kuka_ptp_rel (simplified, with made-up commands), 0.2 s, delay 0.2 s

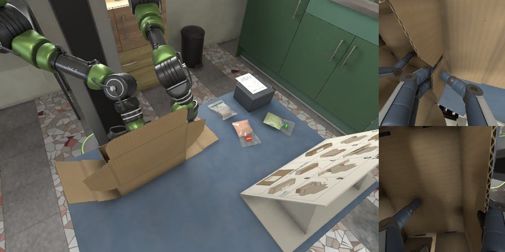R joints -40 0 79 -33 -51 -124, 425 14 17, 1 0 -100, -100 1 -1, 86, tips 0 -51 145, 12 51 146, -12 52 146. L joints -12 -8 89 -22 -63 -69, 482 124 46, 36 -43 -83, 19 90 -38, 0, tips 0 5 144, 12 -11 147, -12 -9 147. Torso joints 759. Base. Camera 852 -83 640, -53 36 -77, 53 85 3

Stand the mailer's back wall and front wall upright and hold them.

R: GRIP(83.2)
